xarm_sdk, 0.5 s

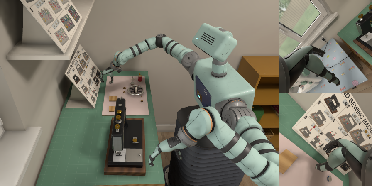R 565 -503 107, -1 1 -100, 98 -22 -1, 48, tips 13 9 104, 20 69 105, 6 70 105. L 413 362 344, 0 0 -100, -100 0 0, 81, tips 13 10 103, 18 -89 104, 3 -90 105. Base. Camera 604 809 966, -16 -79 -59, -98 18 3
right.set_servo_cartesian([565.2, -503.5, 106.6, -179.5, -0.3, 77.6])
right.set_gripper_position(509)
right.move_thumb(12.7, 8.7, 104.3)
right.move_index(20.2, 69.5, 105.3)
right.move_middle(5.5, 69.6, 104.9)
left.set_servo_cartesian([413.4, 361.8, 343.6, 179.8, 0.0, -89.9])
left.set_gripper_position(850)
left.move_thumb(12.7, 10.3, 103.3)
left.move_index(17.8, -89.0, 104.3)
left.move_middle(3.4, -89.5, 105.2)
base.move(0.0, 0.0, 0.0)

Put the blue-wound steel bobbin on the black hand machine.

right.set_servo_cartesian([545.4, -601.8, 64.0, -179.9, 0.2, 71.2])
right.set_gripper_position(510)
right.move_thumb(12.8, 8.7, 104.4)
right.move_index(20.2, 69.1, 105.4)
right.move_middle(4.7, 69.3, 105.0)
left.set_servo_cartesian([413.4, 361.7, 343.2, 179.8, 0.0, -89.9])
base.move(-0.1, 0.0, 0.0)
